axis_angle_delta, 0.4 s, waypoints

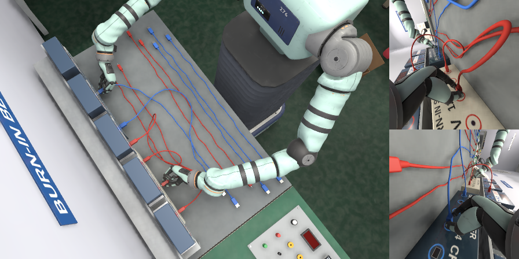R 636 -246 46, 76 5 -65, -7 100 0, 1, tips 14 30 103, 14 51 105, 6 37 54. L 634 192 47, 81 -3 -58, 4 100 0, 0, tips 15 -31 104, 14 -49 105, 5 -37 53. Base. Camera 608 311 1094, -16 -20 -97, -81 58 1

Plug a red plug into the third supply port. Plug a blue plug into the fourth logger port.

right position: 1.2 -0.2 0.0; rotation: -0.25 -0.40 -0.88 0.2; gripper: 0.0; thumb: 0.2 2.7 -1.4; index: 0.5 -2.8 -1.5; middle: 0.0 0.1 -0.1
left position: 1.0 0.2 0.0; rotation: -0.20 0.10 0.98 0.2; gripper: 0.0; thumb: 0.3 -3.0 -1.6; index: 0.5 2.9 -1.6; middle: -0.1 0.0 -0.1
base: 0.0 0.0 0.0
